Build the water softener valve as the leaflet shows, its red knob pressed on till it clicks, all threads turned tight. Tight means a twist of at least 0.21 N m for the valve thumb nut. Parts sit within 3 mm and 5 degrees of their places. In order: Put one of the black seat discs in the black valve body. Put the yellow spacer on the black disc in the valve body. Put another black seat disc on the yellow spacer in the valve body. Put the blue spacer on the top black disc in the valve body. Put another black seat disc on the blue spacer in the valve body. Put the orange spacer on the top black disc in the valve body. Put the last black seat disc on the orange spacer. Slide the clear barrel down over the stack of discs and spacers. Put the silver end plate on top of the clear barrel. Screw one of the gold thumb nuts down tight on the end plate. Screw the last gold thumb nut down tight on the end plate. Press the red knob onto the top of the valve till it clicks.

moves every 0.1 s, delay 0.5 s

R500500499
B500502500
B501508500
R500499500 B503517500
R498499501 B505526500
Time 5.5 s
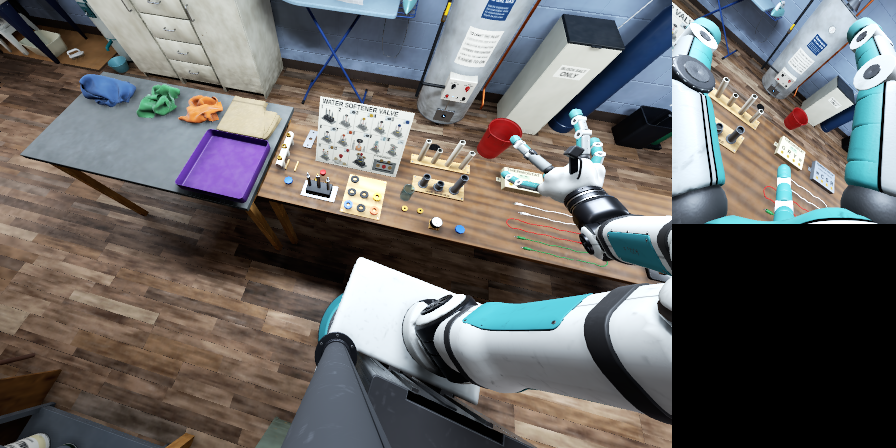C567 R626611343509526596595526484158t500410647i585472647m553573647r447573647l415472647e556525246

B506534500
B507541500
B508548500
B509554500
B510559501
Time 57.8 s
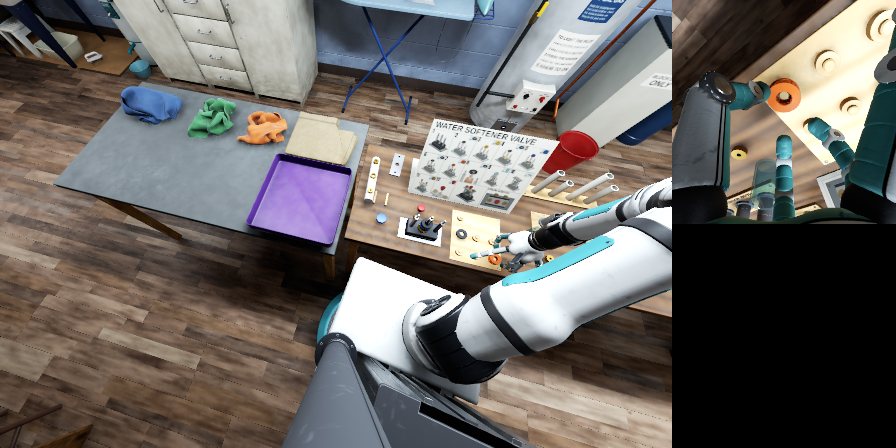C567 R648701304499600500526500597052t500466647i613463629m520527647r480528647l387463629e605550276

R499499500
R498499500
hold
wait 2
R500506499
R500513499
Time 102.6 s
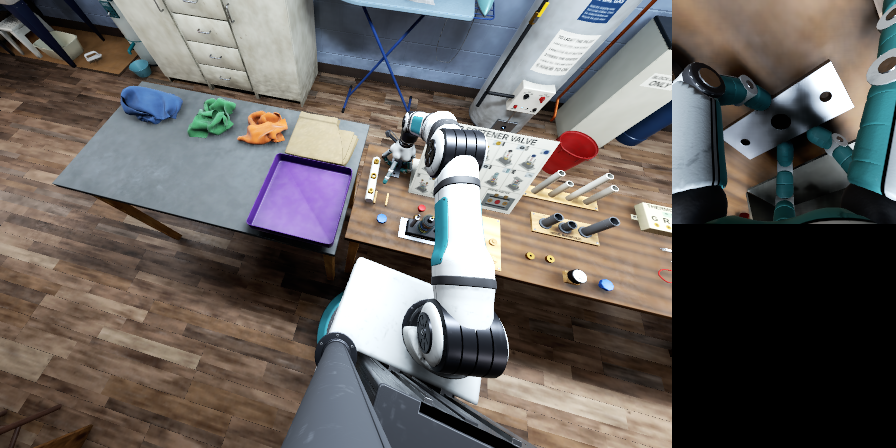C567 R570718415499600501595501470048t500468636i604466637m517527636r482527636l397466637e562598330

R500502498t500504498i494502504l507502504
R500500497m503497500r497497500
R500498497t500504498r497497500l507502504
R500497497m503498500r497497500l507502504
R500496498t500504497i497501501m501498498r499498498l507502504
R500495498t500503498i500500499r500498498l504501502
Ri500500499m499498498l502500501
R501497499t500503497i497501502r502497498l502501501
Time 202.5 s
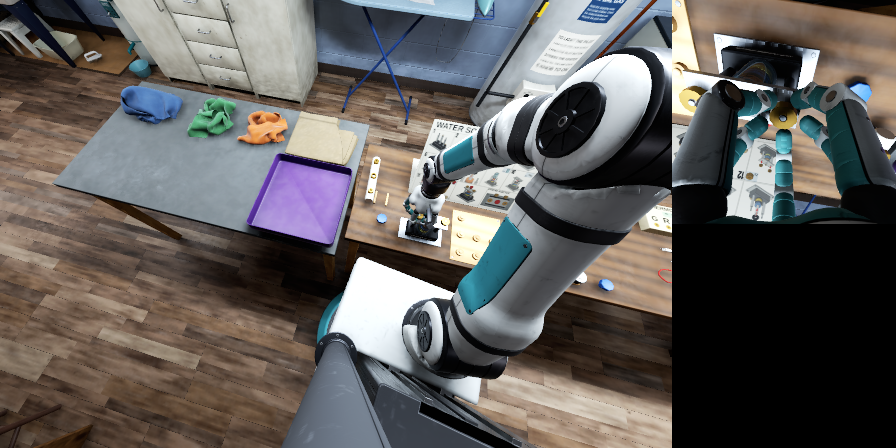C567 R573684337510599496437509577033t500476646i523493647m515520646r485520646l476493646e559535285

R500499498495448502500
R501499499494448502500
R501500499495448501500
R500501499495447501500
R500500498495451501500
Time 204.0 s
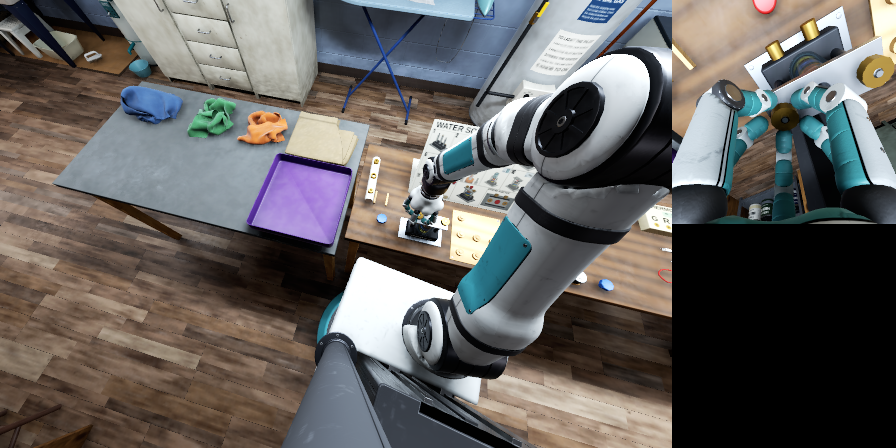C567 R573684337510599498488499401033t500476646i523493647m515520646r485520646l476493646e559535285

R501500499502521499500t500504500i501500500m497497500r503496500l504501500
R500499499504533499500t500499500m500501500r501500500l504501500
R500499499505544499500t500503498i494502497m497497498r503495497l504501498
R501499498505550499500t500508496i485505493m493491494r506489493l510503494
R501500498505552499500t500513493i479507489m490485490r510484489l515505490
R501499499505553498500t500513493l516505490
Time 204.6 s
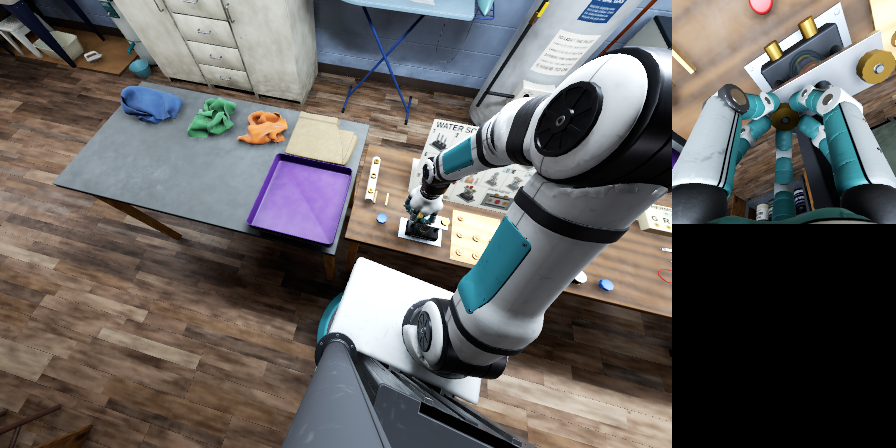C567 R573684337510599497477500403026t500480647i520494647m513517647r488517647l480494646e559536285

R501499499505553498500m492487492
R500499499506553498500l515504491
R500498498506553499500
R501499498506552499500m492488493
R501499499505553498500
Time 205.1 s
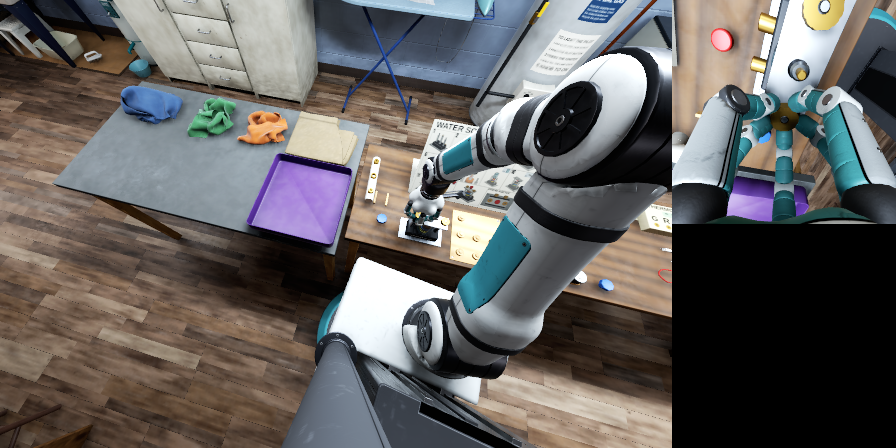C567 R573685337510599497411508456022t500480646i519494646m511515645r489515646l482494646e559536285

R500499499505553498500
R500499498506553498500
R500498498506553498500i483505490m494488493r509485490l516506490
R500499498506553499500
R500499499506553499500i483504491
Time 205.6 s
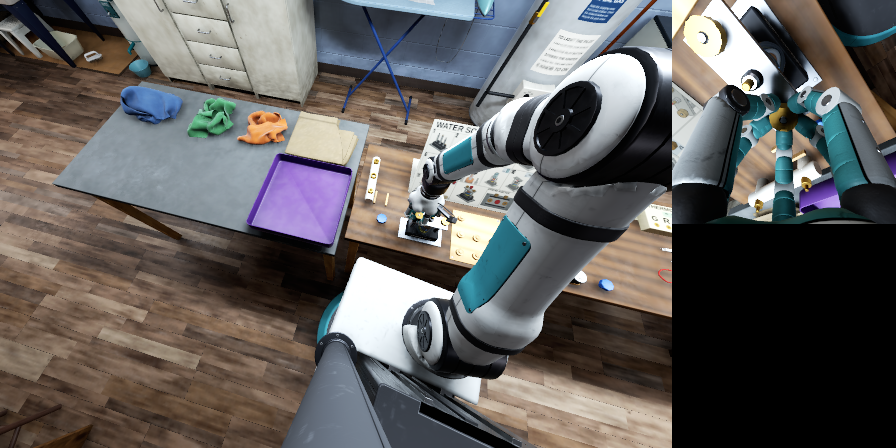C567 R573685337510599497415510551022t500480646i518494646m511515645r489515646l482494646e559536286

R500498499506552498500
R500499499505552498500
R500499499505553498500i484503492r510483489l517505490
R500499499506553498500
R500499499506551498500
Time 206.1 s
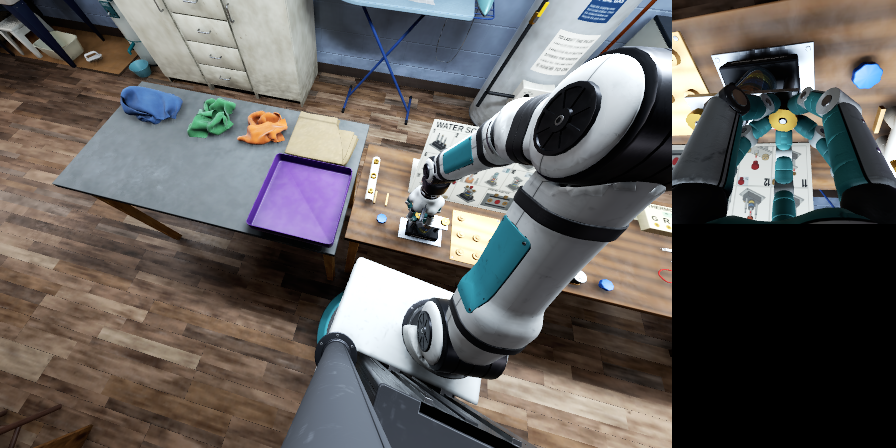C567 R573685337509600497498504600022t500481646i518495645m510515645r489515646l481494646e560536285

R500499499506550498500
R500499499505551498500
R500499499505551499500
R500499499505550499500
R500499499505550498500
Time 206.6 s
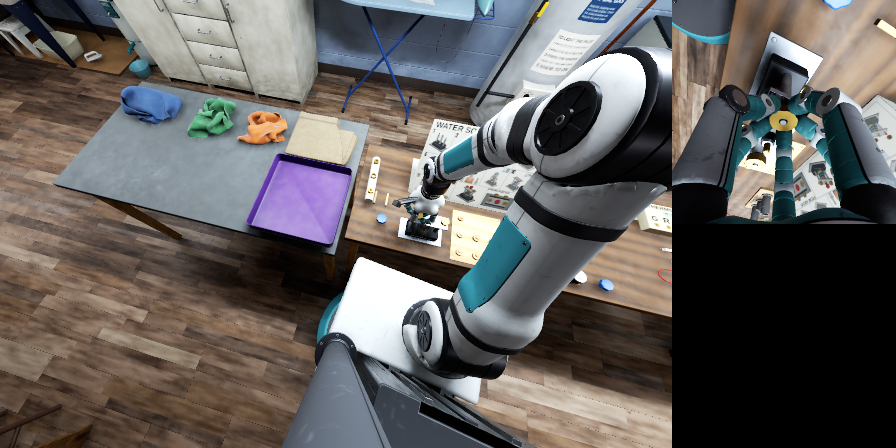C567 R573685337509600497582494557022t500481645i518495645m510516645r488516647l481494646e560536285

R500499499505551498500
R500499499505551498500t500511495m494486492r510482488
R500499499505549498500
R500499499505543498500
R500499499504533499500i482503490m492486491
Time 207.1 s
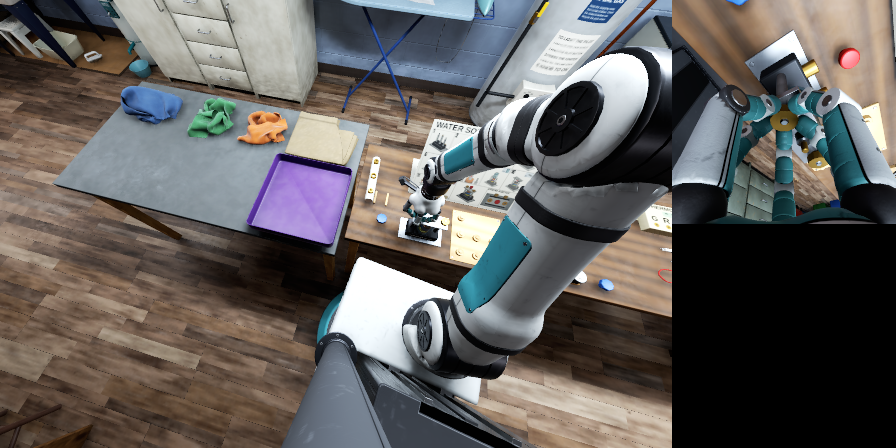C567 R573685337509600498593491466022t500482645i518495646m511516646r489516647l482495645e560536286

R501499499502518499500
hold
Rl515504492
hold
Rt500508496i488502494m494491495r506488493l510502495
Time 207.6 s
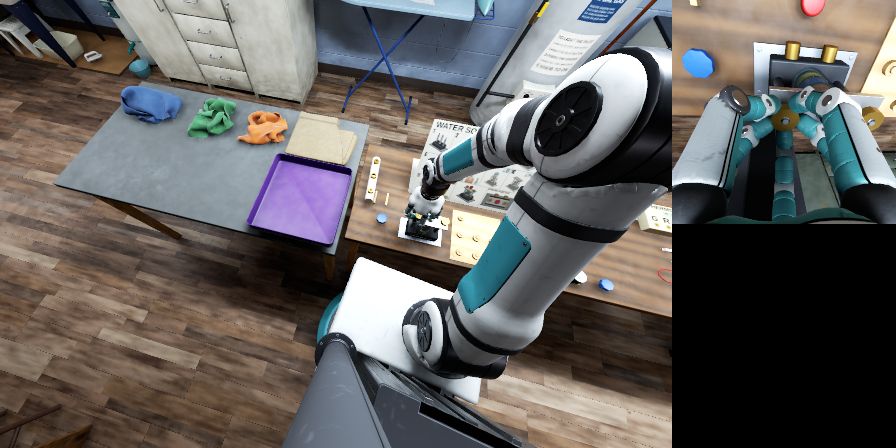C567 R573685337510599498533495406022t500481646i519494647m513515646r489515646l483495645e559536285

Rt500502499i497501499m499498499r502497499l502501499
R501498499499499500500t500499500i501500500m501500500r500501500l499500500
R501498499499498500500m501500500r499500500
R501498499499494500500t500499499i501500499m501500499r499500499
R500497499499485501500i501499499m501501499r499500499l500500499
R500497499498474501500t500497499i503499499m502503499r499502499l498499499
R501498499496462501500t500497500i502499500r499502499
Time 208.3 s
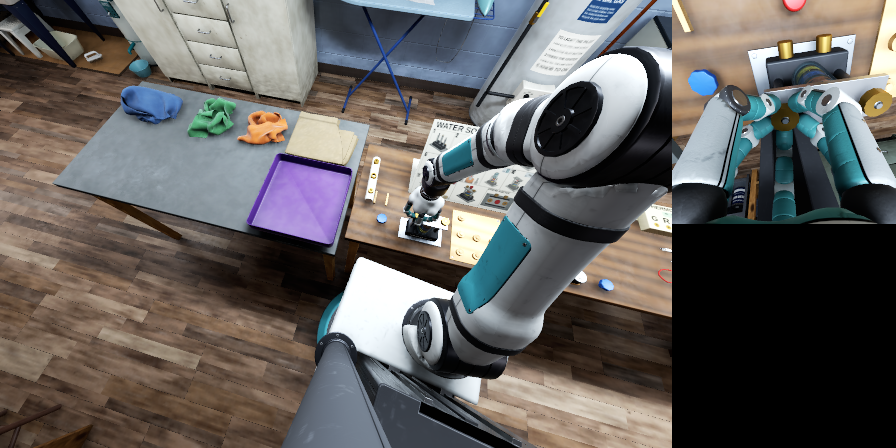C567 R573685337511599498524496403023t500481646i520494647m513516646r489516647l482495645e559536285

R501499499495454501500t500498501m501502500l498499500
R500499499495451501500t500499501i501499501m500501501r499502501
R500499498495450502500t500499501r499501501l499499501
R501499498495450502500r499501501l498499502
R501499499495450502500
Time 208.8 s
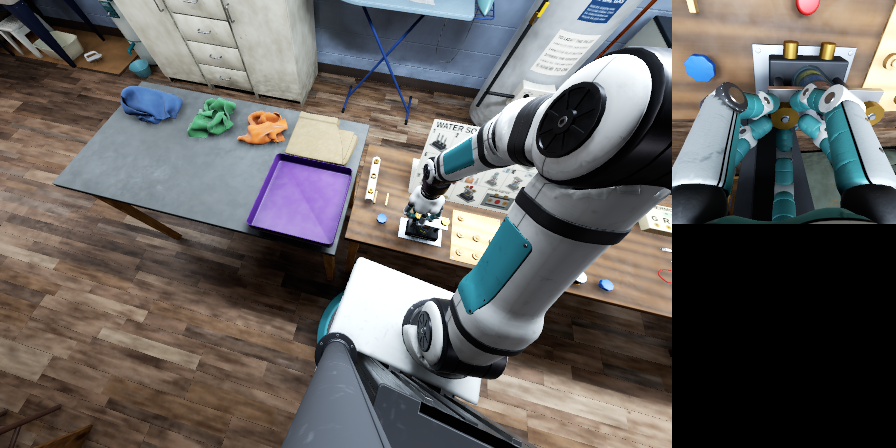C567 R573684337510599498552493415029t500478645i522493646m515518646r487518646l480494645e559535285

R500499499495450501500t500499500m499501500r499500500
R500499499495450501500
R501499499495449502500
R501499499495448502500
R501499498495447501500
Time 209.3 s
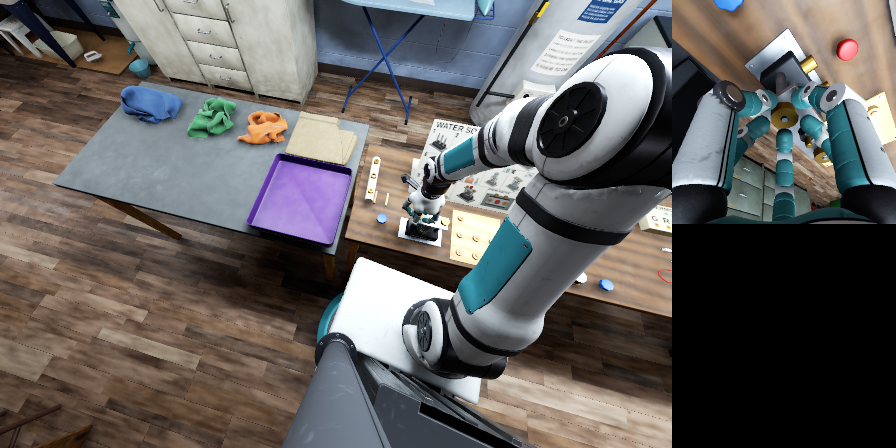C567 R573684337510599497599490492033t500476646i524492647m515519646r486520647l477493646e560535285

R500499498495447501500
R500499499495448502500
R501499499494448502500
R501499499494447501500
R500499499495447501500
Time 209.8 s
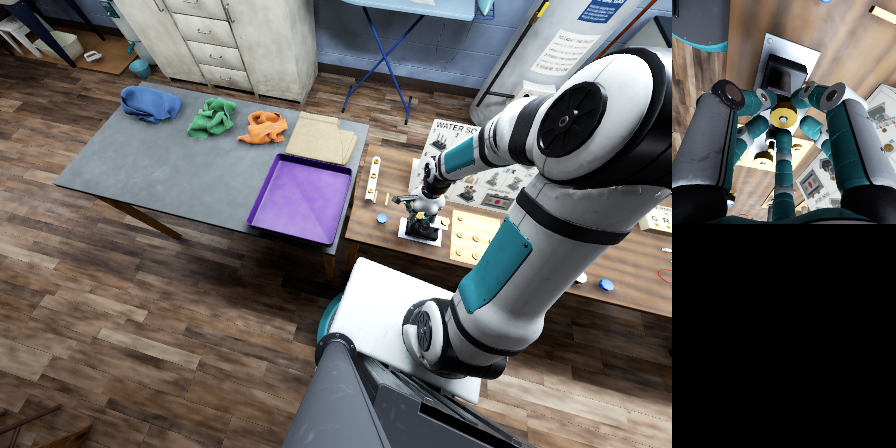C567 R573684337509600497563496577034t500475646i524492647m514520646r485520647l477492647e559535285

R500499499495448501500
R501499498495448501500
R501500499495447502500
R501501499495448502500
R500501499495454501500
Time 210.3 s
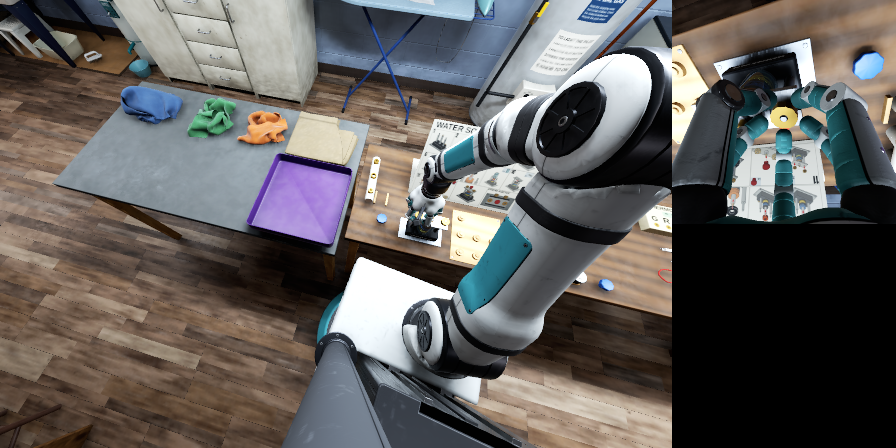C567 R573684337510599496469506595034t500475646i524492647m514520646r485520647l477492647e559535285

R500501498496461501500
R500500499498475501500
hold
R501499498500499500500
hold
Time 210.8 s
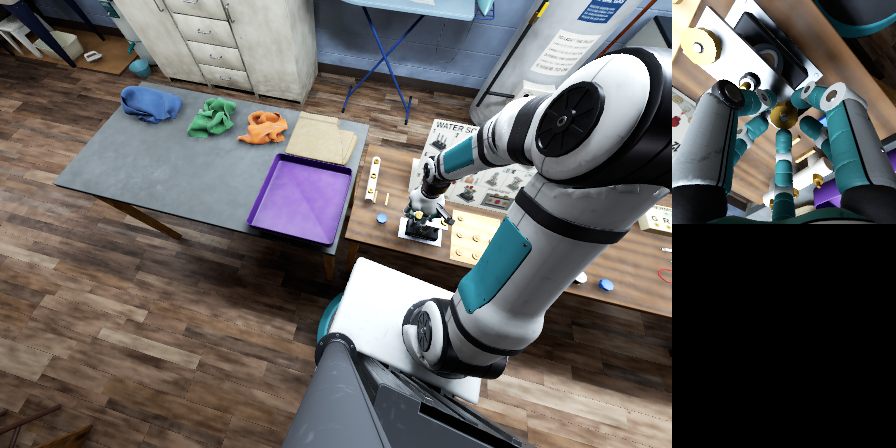C567 R573684337510599497404511527034t500475646i524492647m514520646r485520647l477492647e559536285

hold
hold
R500500499t500502500i496501499m499498500r502498500l503501500
R500500499500501500500t500504500i494502499m498496500r503496500l505502500
R501500499500503500500t500504500r503496500
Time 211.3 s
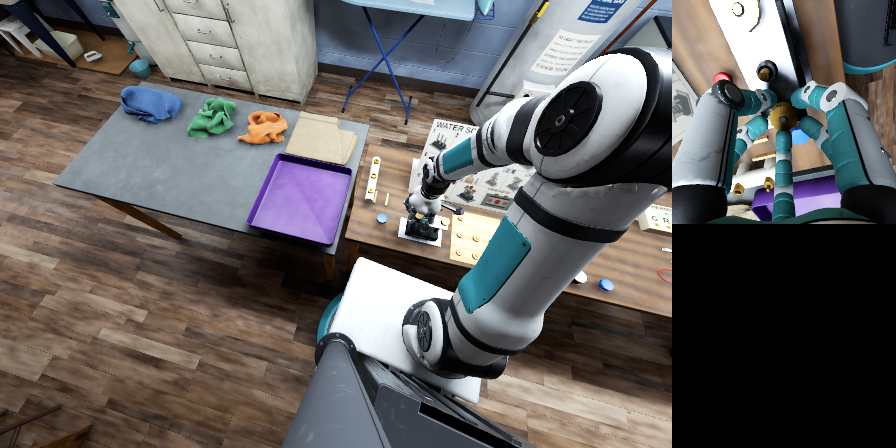C567 R573684337510599497401510497034t500475646i524492647m514520646r485520647l477492647e559536285

R501500499501508500500t500504500i496502500m497496500r503496500l505502500
R501499499503521499500t500505500i501500500m497496500r501498500l501500500
R500499499504534499500t500502499i496502498m498497499r503495498l505501498
R500500499504545499500t500508495i487505492m493491493r507486491l514503492
R501500499505551499500t500514491i479507487m489485488r510477485l522506486
R502500499506553498500t500516491i478508487m488485488r507473484l524507485
R502499498506554498500i480508488m490486490r502470485
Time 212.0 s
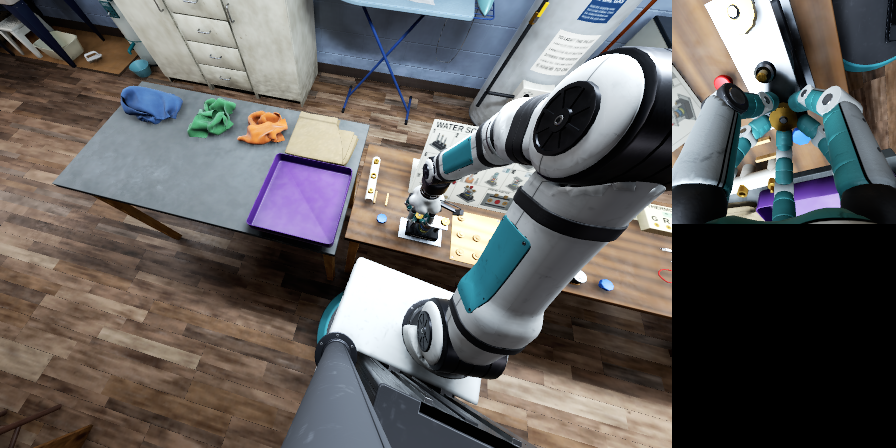C567 R573685337510599497401510508026t500479647i520493647m512517647r488518648l480495647e559536286

R502498499505554499500m492486491r495468486
R502499499505554499500i482507489r505482490l525505485
R501499498505553498500i482506489r507483489l524506485
R501498498506552498500
R501499498506551498500
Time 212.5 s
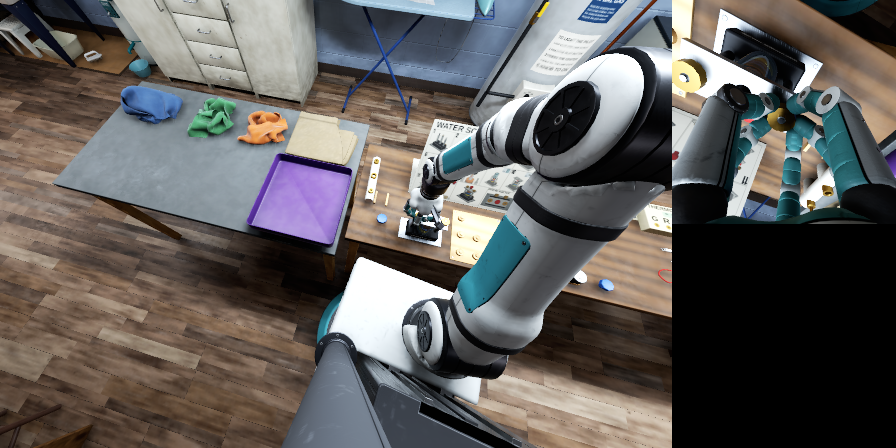C567 R573685337510599497444508582022t500480646i517494645m509514645r499521645l480495647e560536286

R501499498505551499500i481505490m491485490r507482489l525505485
R501498498505551499500
R500498498505551498500
R500499498506551498500i481506489r507482488l525503485
R500499498506551498500
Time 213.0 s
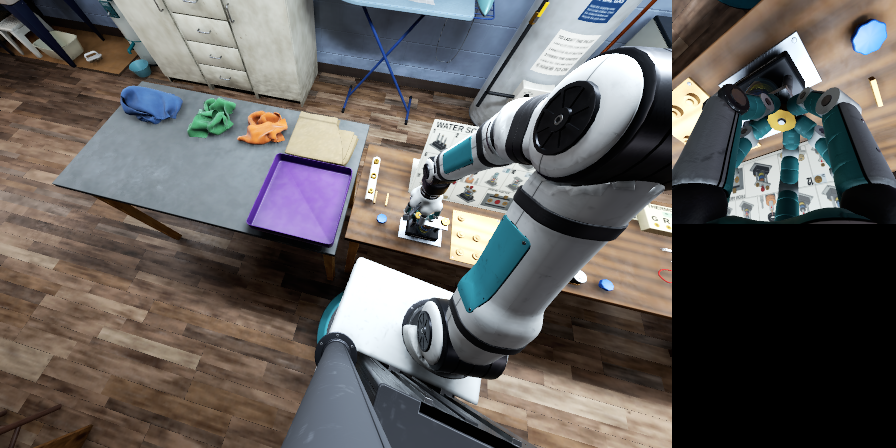C567 R573685337510599497539499592021t500481645i517495645m510515645r497518644l480495647e560536286

R500498498505551498500
R500498498505551498500t500513493m488485488r506481488l525500485
R500498498505548498500r503481489l526498485
R500498498505542499500i483509489m485487488r500481491
R500498498503529499500i485513490m483490489r495482495l526496486
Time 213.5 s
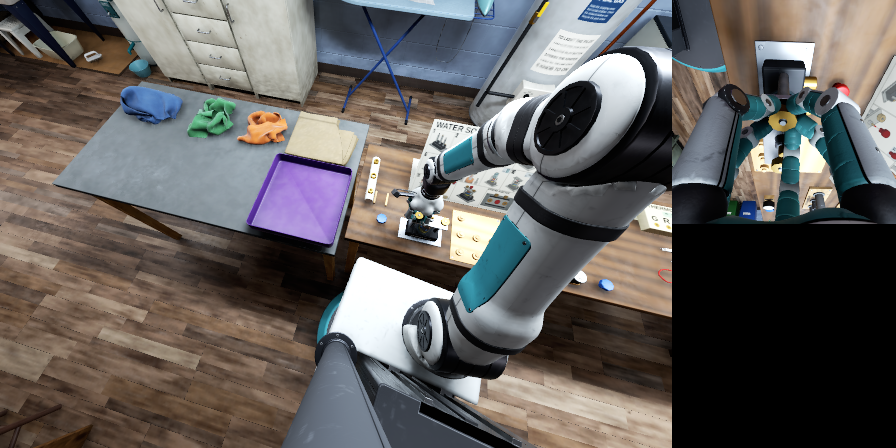C567 R573685337509600498598491521021t500481645i517494645m511515646r499519644l480497647e560536285

R500499498501514499500i486515489m480492489r492484497l526494485
Ri486516489l527493485
Rm479493489r490484498l527492485
Ri486516489m478494489l528491485
Rt500506497i492506495m491495495r496492499l515498493
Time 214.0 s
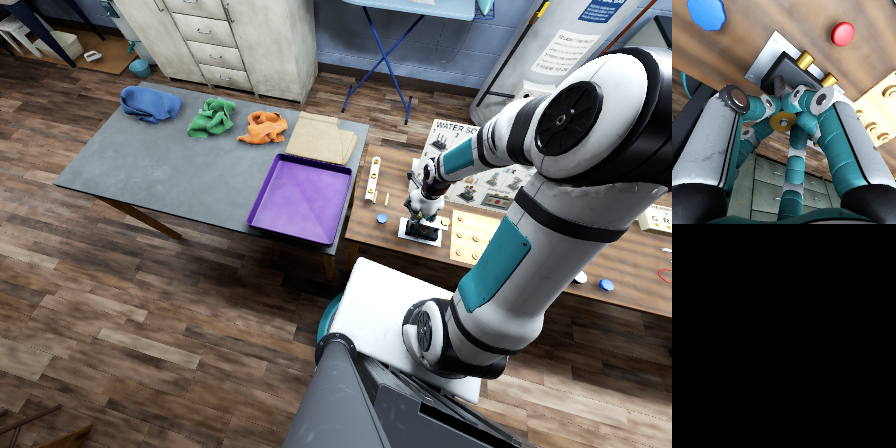C567 R573685337509600498579491440020t500482645i514489645m516510645r507517639l480498646e560536285

Rt500501500i500499500m500499500r501500500l500501500
Rt500499500m501500500r500500499l498506500
Rt500499500i501499500l497506500
Rt500498500m500500499r498500500
Ri501500500m500501499r498501501l498502500
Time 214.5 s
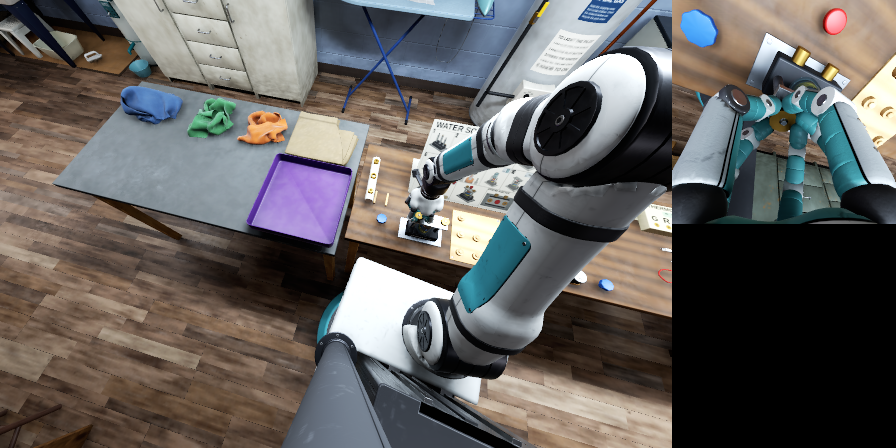C567 R573685337510599497575491435020t500482645i515491645m515510645r506517640l480496646e559536285

R500499498t500494499i505499499m502505499r494504501l494500499
R500498498t500492500i511499500m502508500r486506504l491497499
R500494499t500493501i513500500m502508501r485507505l493495500
R501487499i508501502m499508502r483503506l497496501
R506486506500499501500i503502501r488501504l500497501
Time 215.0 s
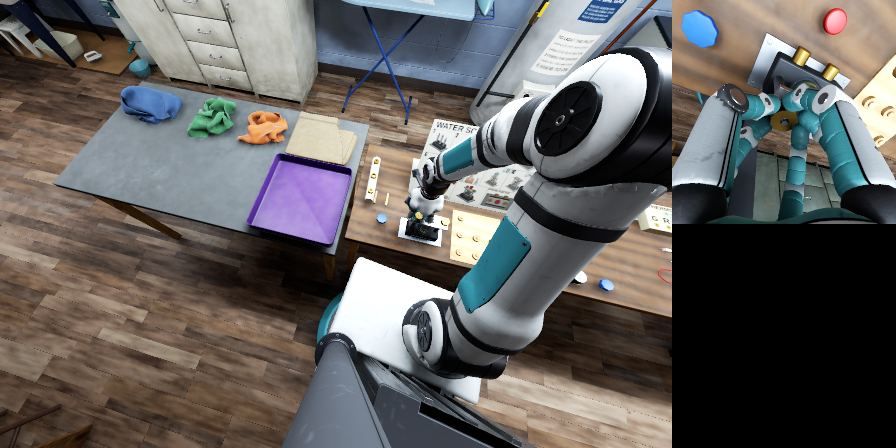C567 R573685337510599498575491434024t500480645i516489646m518511646r507518639l479496647e559536285

R514491518500497503500m498504501r492499502
R521499529500496503500
R526506534499495503500r498500500
R525516534499495504500
R522527529500495504500
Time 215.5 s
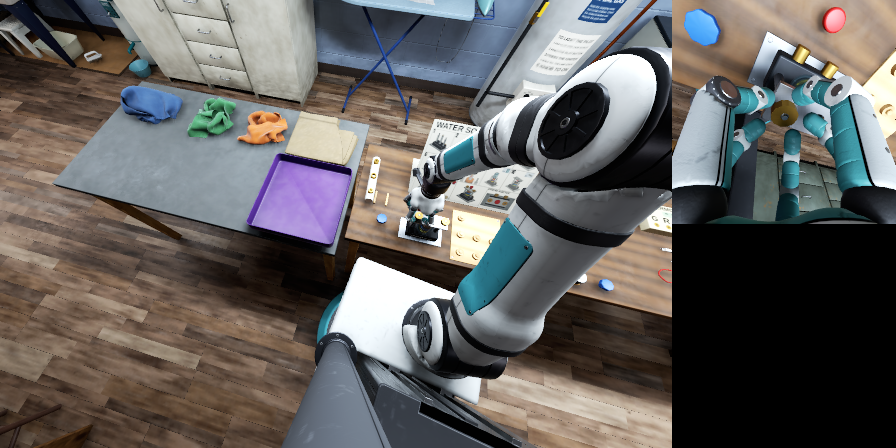C567 R574681337510599498575491434039t500472646i528489646m519521646r489524645l472492647e560534283

R516534520500495504500
R510536511500495504500
R505531505501496503500
R502522501
R501512499501499501500
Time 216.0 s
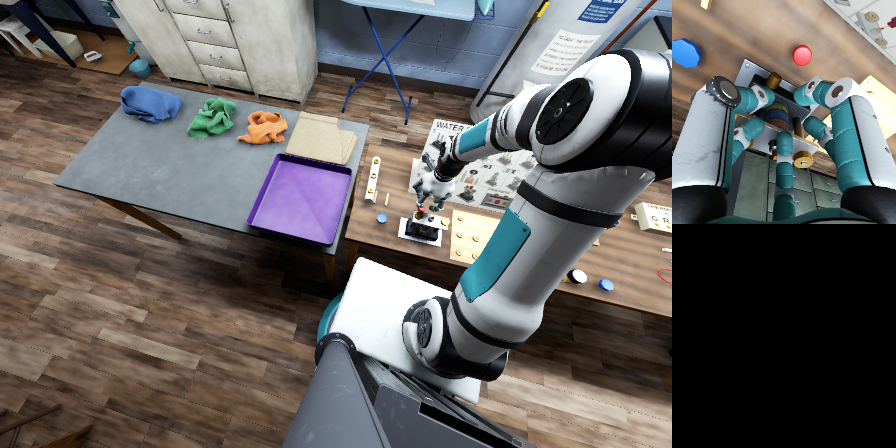C567 R585685354503600497580495441041t500471646i528491646m517523647r484523646l472491647e568544297

R500505499
R500500499500500500500
hold
hold
R501506498
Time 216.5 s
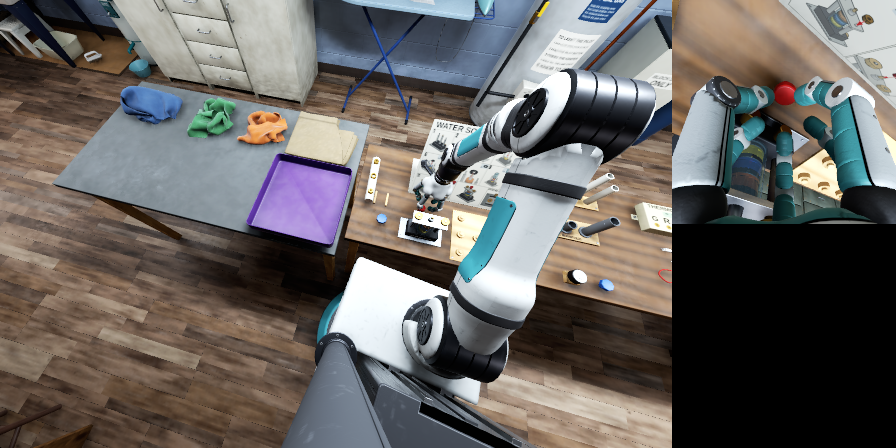C567 R588702359498600496584500446041t500471646i528491646m517523647r483524646l472491647e573555306

R501513498
R501516499
R501516499500500499500
R501514498
R500511499500500500500
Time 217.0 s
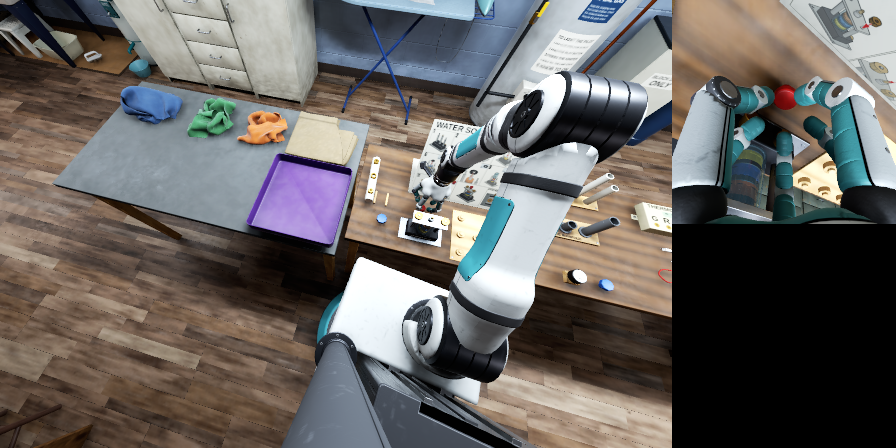C567 R588702359498600497585500447041t500471646i528491646m517523647r483524646l472491647e573555307

R500506499
hold
hold
Rt500501500i499501500m499499500r500499500l502500500
Rt500505500i495502500m496496500r502496500l506501500
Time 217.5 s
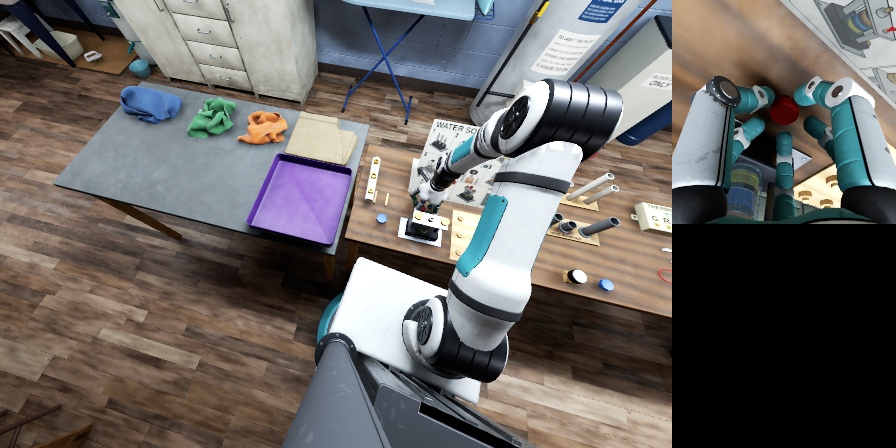C567 R589711358499600496585499447041t500471646i528491646m517523647r483524646l472491647e574561311

Rt500508500i492503500m494493500r504493500l509502500
Rt500510500i490503500m495494500r506491500l505502500
Rt500504500i495501500m497495500r503496500l506502500
R501497499t500502500i495501500m499498500r503496500l505502500
R501489499t500507496i490503494m493490494r506492494l511504494
R500478499t500515491i480507487m487481486r513483487l520507487
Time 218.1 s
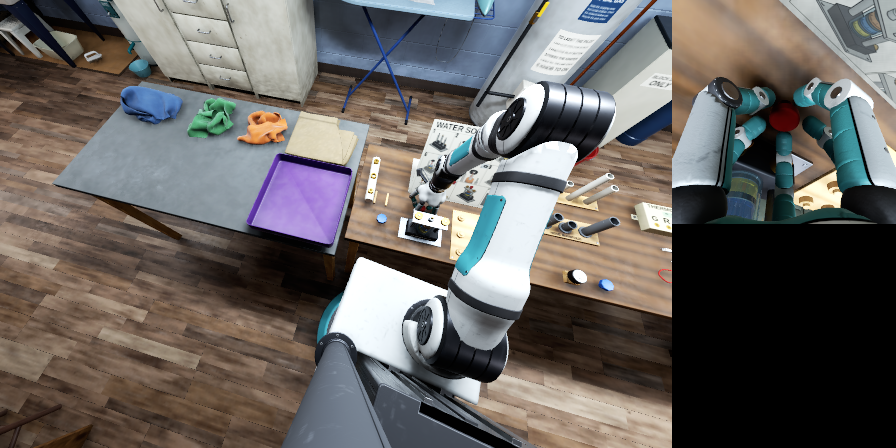C567 R589712358499600496585499447034t500476646i524492647m515520647r485521646l476492647e574561312

R500464497t500516491i479507486m486481486r513483487l521507486
R500454494t500514492i481507488m488482487r512484489l519506488
R499449490t500514492i480507488m487482487r512484488l520506488
R498450484t500516491i477507486m486479485r514481486l522507486
R497454475t500518489i475508483m484477482r516479483l525508483
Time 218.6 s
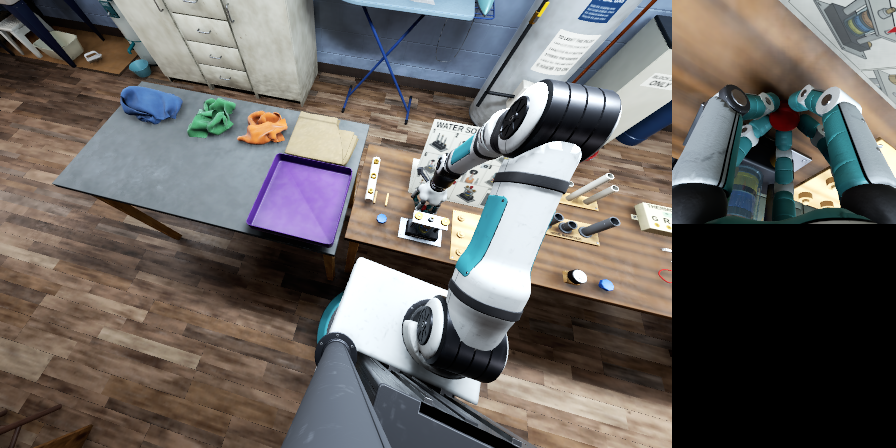C567 R589708358499600496585499447024t500480646i519494646m512517647r488516646l482494646e574558309

R496459467t500519489i474509482m483476481l526509482
R494466461
R494475461
R496486469
R498496479
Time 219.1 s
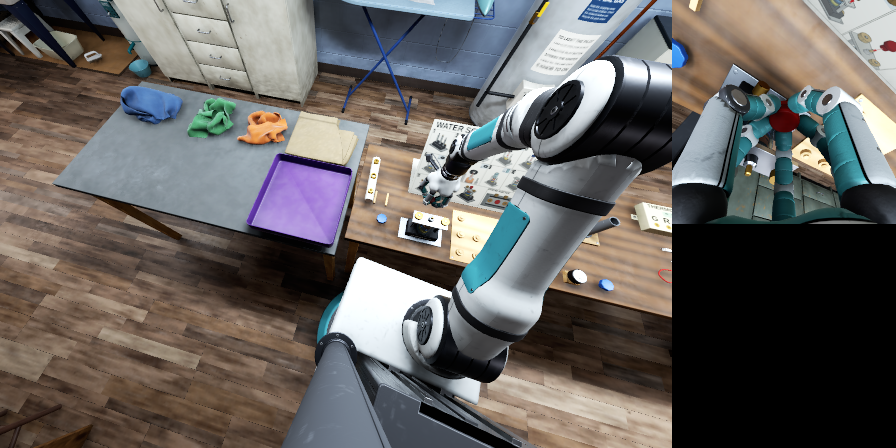C567 R587682351499600496585499447023t500481646i519494646m511516646r488515646l482494646e569541291

R499500490t500516490i477507485m486479484r514481485l523507485
R500500497t500513493i481506489m489482488r512485489l518506489
hold
hold
R501507498
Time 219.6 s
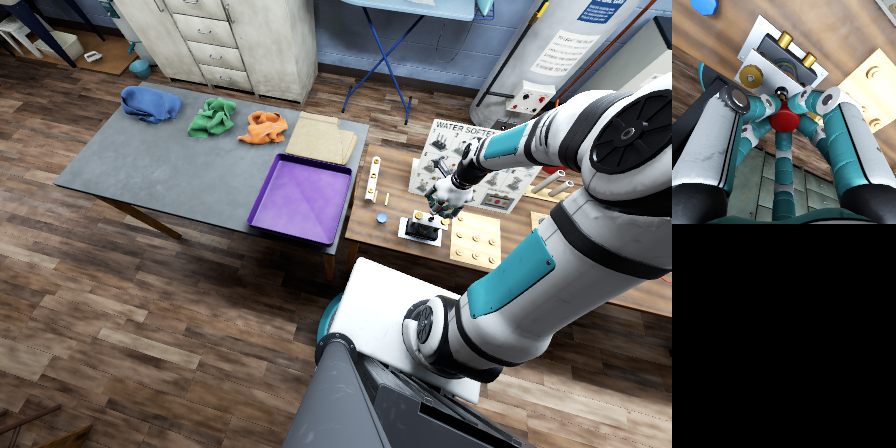C567 R585671335499600496584499447022t500481646i519494646m511516646r488516646l482494646e564531274

R501515498500500501500
R501516499
R500513500
R500510499
R500508498
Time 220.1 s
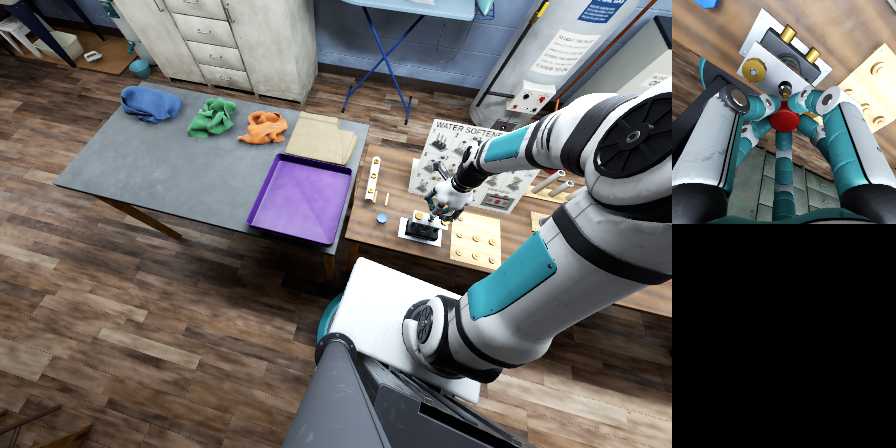C567 R585672334499600496585499447023t500481646i519494646m512516646r489516646l482494646e564531275

hold
hold
R501501499t500515491i478508486m486480486r513483487l521507487
Rt500517490i476508484m485478484r515481485l523507485
Rt500519488i473509481m483476481r516479482l526508482
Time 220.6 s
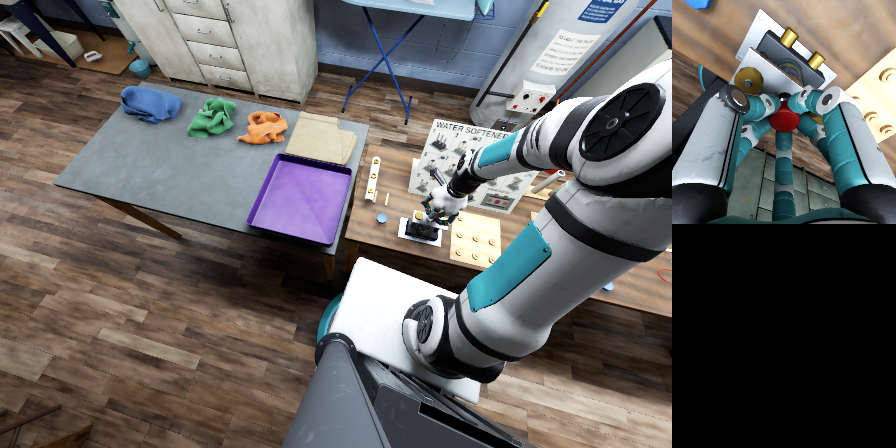C567 R584680334498600496585500447023t500481646i519494646m512516646r488516646l482494646e566534281

R501502499
R501504499i474509482m484476481r516479483
R500506498
R500508498
R501510498
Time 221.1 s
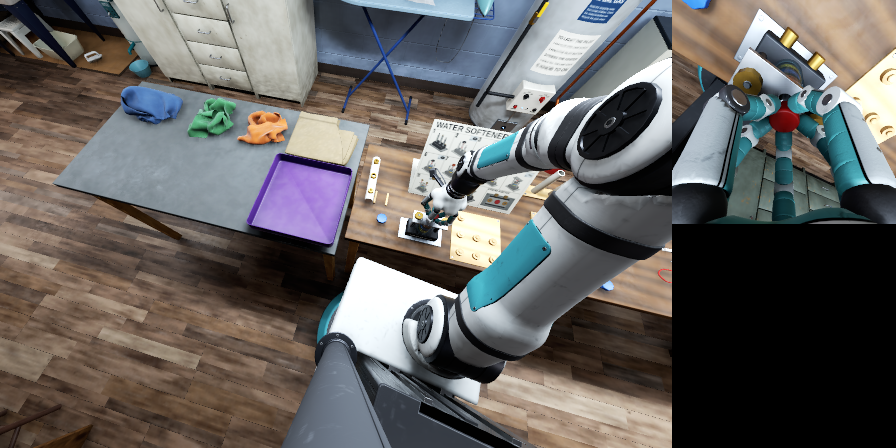C567 R585680334498600496585500447022t500481646i519494646m511516646r488515645l482494646e566534281

R501511498
R500512498
R500512499
hold
hold
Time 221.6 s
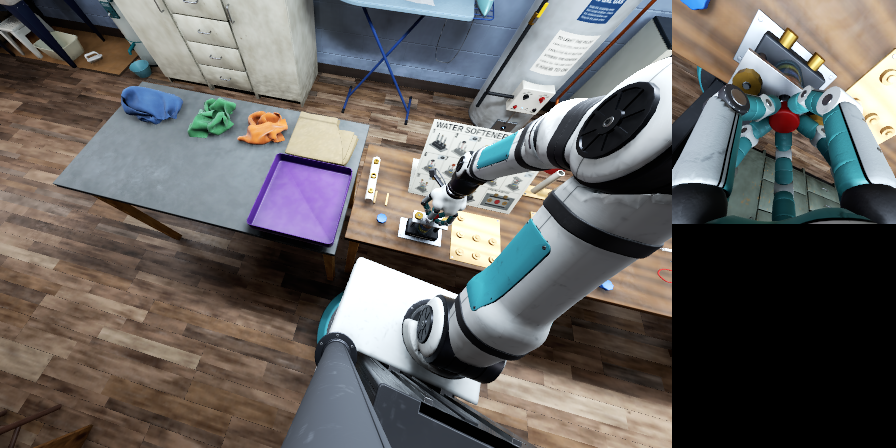C567 R585680335498600496585500447022t500481645i518494645m511516646r488515645l482494646e567535282

R501509498
R501507498
R500503498
R500500498
R500499499
R500498499
R501497499t500517491i476507485m485479484r515480485l524508484
